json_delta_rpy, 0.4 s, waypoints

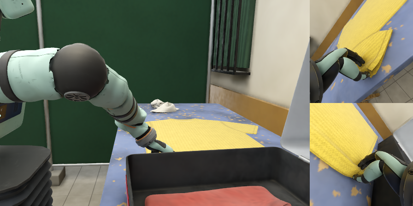R 574 -42 13, 1 0 -100, 100 0 1, 26, tips 13 20 105, 18 58 105, 4 59 105. L 451 466 13, 0 0 -100, -100 0 0, 27, tips 13 -20 104, 18 -59 105, 4 -60 105. Base. Camera 484 -682 352, 9 98 -19, 100 -9 2

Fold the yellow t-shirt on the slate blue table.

{"right": {"position": {"x": 0.7, "y": -0.5, "z": -4.9}, "rotation": {"roll": -0.2, "pitch": 0.3, "yaw": 0.0}, "grip": 0.04, "thumb": {"thumb_x": 1.3, "thumb_y": 19.9, "thumb_z": -5.6}, "index": {"index_x": -0.6, "index_y": -10.0, "index_z": -2.8}, "middle": {"middle_x": 0.0, "middle_y": -5.2, "middle_z": -1.3}}, "left": {"position": {"x": 1.1, "y": 0.9, "z": -4.0}, "rotation": {"roll": 0.1, "pitch": 0.2, "yaw": 0.0}, "grip": 0.00, "thumb": {"thumb_x": 2.9, "thumb_y": -26.4, "thumb_z": -9.8}, "index": {"index_x": -1.0, "index_y": 16.8, "index_z": -5.8}, "middle": {"middle_x": 0.0, "middle_y": 8.2, "middle_z": -2.8}}, "base": {"forward": -0.1, "left": -0.2, "turn_left": 0.0}}
